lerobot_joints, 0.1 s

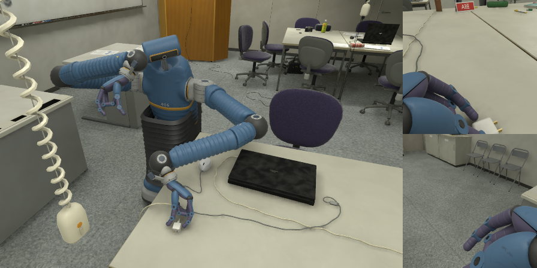R joints 128 13 -76 96 57 -116 143, 788 109 1078, 55 29 -79, 47 -88 0, 36, tips 16 5 144, 15 77 142, 6 35 80, -9 31 71. L joints 111 49 -94 93 -141 98 -27, 952 431 760, 63 9 -77, 14 -99 0, 26, tips 16 -11 144, 15 -70 142, 6 -35 80, -9 -32 71. Torso joints 112. Camera 1554 717 1525, -82 -27 -51, -32 95 1
{"right_j1.pos": 127.5, "right_j2.pos": 13.1, "right_j3.pos": -75.9, "right_j4.pos": 96.3, "right_j5.pos": 56.7, "right_j6.pos": -115.8, "right_j7.pos": 143.2, "right_grip.pos": 31, "right_thumb_x.pos": 15.6, "right_thumb_y.pos": 4.6, "right_thumb_z.pos": 143.6, "right_index_x.pos": 14.9, "right_index_y.pos": 76.6, "right_index_z.pos": 142.2, "right_middle_x.pos": 6.3, "right_middle_y.pos": 34.6, "right_middle_z.pos": 80.3, "right_ring_x.pos": -8.6, "right_ring_y.pos": 31.0, "right_ring_z.pos": 70.5, "left_j1.pos": 110.8, "left_j2.pos": 49.0, "left_j3.pos": -93.6, "left_j4.pos": 93.1, "left_j5.pos": -140.5, "left_j6.pos": 97.9, "left_j7.pos": -26.8, "left_grip.pos": 23, "left_thumb_x.pos": 15.8, "left_thumb_y.pos": -11.4, "left_thumb_z.pos": 144.1, "left_index_x.pos": 15.0, "left_index_y.pos": -69.7, "left_index_z.pos": 142.5, "left_middle_x.pos": 6.1, "left_middle_y.pos": -35.4, "left_middle_z.pos": 79.8, "left_ring_x.pos": -8.7, "left_ring_y.pos": -31.7, "left_ring_z.pos": 70.9, "t1.pos": 112.1}

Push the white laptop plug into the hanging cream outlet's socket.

{"right_j1.pos": 127.5, "right_j2.pos": 13.1, "right_j3.pos": -76.0, "right_j4.pos": 96.3, "right_j5.pos": 56.7, "right_j6.pos": -115.8, "right_j7.pos": 143.2, "right_grip.pos": 30, "right_thumb_x.pos": 15.3, "right_thumb_y.pos": 6.3, "right_thumb_z.pos": 144.3, "right_index_x.pos": 14.9, "right_index_y.pos": 77.3, "right_index_z.pos": 142.7, "right_middle_x.pos": 7.2, "right_middle_y.pos": 34.5, "right_middle_z.pos": 80.4, "right_ring_x.pos": -8.6, "right_ring_y.pos": 31.0, "right_ring_z.pos": 70.5, "left_j1.pos": 110.4, "left_j2.pos": 48.7, "left_j3.pos": -93.7, "left_j4.pos": 92.4, "left_j5.pos": -140.8, "left_j6.pos": 97.3, "left_j7.pos": -26.7, "left_grip.pos": 16, "left_thumb_x.pos": 14.8, "left_thumb_y.pos": -16.4, "left_thumb_z.pos": 144.2, "left_index_x.pos": 15.0, "left_index_y.pos": -63.7, "left_index_z.pos": 142.5, "left_middle_x.pos": 6.2, "left_middle_y.pos": -34.2, "left_middle_z.pos": 80.0, "left_ring_x.pos": -8.7, "left_ring_y.pos": -31.0, "left_ring_z.pos": 70.5, "t1.pos": 112.1}
